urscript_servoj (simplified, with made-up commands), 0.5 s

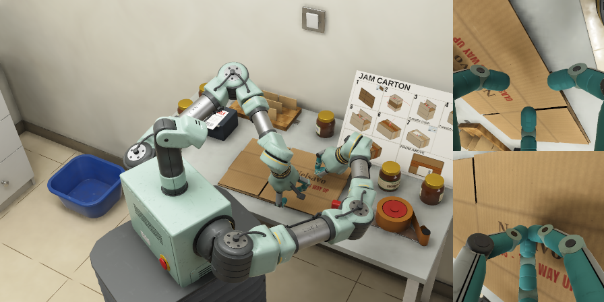R joints 77 12 -76 62 -101 82 -65, 595 68 45, -6 61 -79, -10 -79 -61, 0, tips 0 -8 147, 6 3 147, -6 3 147. L joints 109 9 -110 121 -125 97 -73, 423 25 75, 31 14 -94, -85 -41 -34, 44, tips 0 30 132, 26 -15 132, -26 -15 133. Torso joints 268. Base. Camera -409 -961 1380, 40 64 -65, 81 -58 -7
right: servoj([1.3521, 0.2099, -1.3197, 1.0884, -1.7616, 1.4255, -1.1400])
right: rq_move(255)
right: set_thumb([0.000, -0.008, 0.147])
right: set_index([0.006, 0.003, 0.147])
right: set_middle([-0.006, 0.003, 0.147])
left: servoj([1.9107, 0.1601, -1.9116, 2.1045, -2.1865, 1.6846, -1.2773])
left: rq_move(176)
left: set_thumb([0.000, 0.030, 0.132])
left: set_index([0.026, -0.015, 0.132])
left: set_middle([-0.026, -0.015, 0.133])
set_torso([0.268])
set_base([0.000, 0.000, 0.0000])

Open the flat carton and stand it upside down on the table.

right: servoj([1.3036, 0.1959, -1.3289, 1.0504, -1.7645, 1.3842, -1.1699])
right: set_thumb([0.000, -0.004, 0.144])
right: set_index([0.001, 0.000, 0.144])
right: set_middle([-0.001, 0.000, 0.144])
left: servoj([1.8376, 0.1470, -1.9731, 2.0940, -2.2669, 1.6470, -1.2286])
left: set_middle([-0.026, -0.015, 0.132])
set_base([0.000, 0.000, -0.0002])
